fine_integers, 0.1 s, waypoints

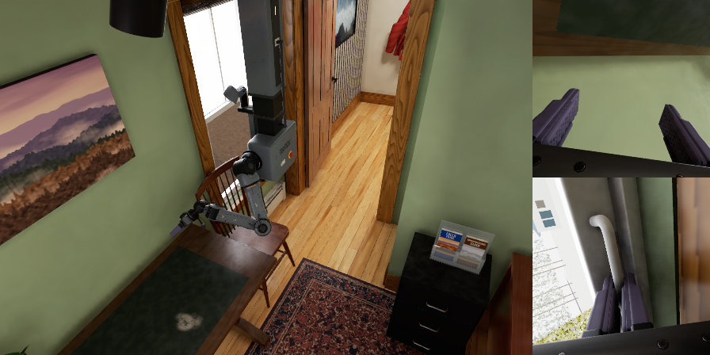R 524 -383 562, 87 -2 -49, -49 1 -87, 10. L 325 588 951, 51 62 -59, -34 78 53, 94. Base. Camera -871 1453 2287, 43 -68 -60, -87 -49 -8
52406,-38265,56242,-15688,15987,-9351,974,32485,58774,95074,-2001,23391,8552,9400,0,0,0

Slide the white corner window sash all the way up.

52307,-38259,56943,-15696,15990,-9347,0,32440,58837,95054,-1899,23445,8510,9400,14,-6,1
